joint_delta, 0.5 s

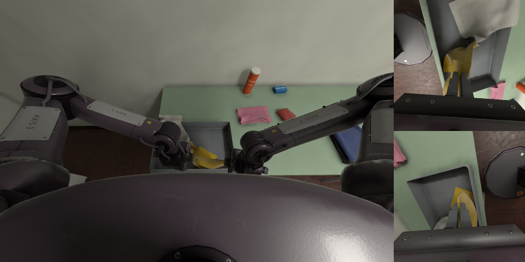R joints 88 41 -132 139 -56 -50 95, 279 -152 242, 31 4 -95, -94 15 -31, 4. L joints 80 28 -116 129 -61 -44 82, 306 40 247, 29 -17 -94, 94 -15 32, 5. Torso joints 939. Base. Head 0 62. Camera 120 -2 851, 47 0 -88, 0 -100 0

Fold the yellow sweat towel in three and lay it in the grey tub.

R587550631528362730556502 L545578559489531682411495 B500500500
